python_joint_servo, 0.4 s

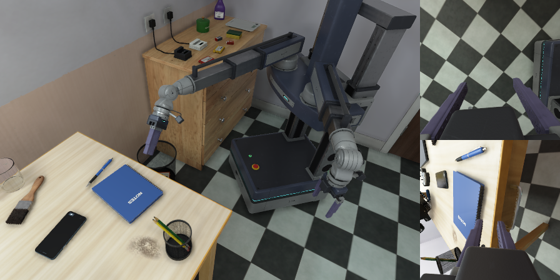R joints -26 162 195 27 -49 57, 833 308 796, 44 60 -67, -47 -49 -74, 24. L joints 67 48 44 0 -90 -67, 244 623 717, 0 0 -100, 0 -100 0, 80. Torso joints 466. Camera 798 1034 1523, -20 -70 -69, -97 24 4
right.servo_j([-0.457, 0.162, 0.195, 0.479, -0.854, 0.996])
right.gripper.move(0.024)
left.servo_j([1.166, 0.048, 0.044, 0.000, -1.572, -1.166])
left.gripper.move(0.080)
torso.move(0.466)

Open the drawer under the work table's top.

right.servo_j([-0.457, 0.162, 0.195, 0.477, -0.855, 0.997])
torso.move(0.450)
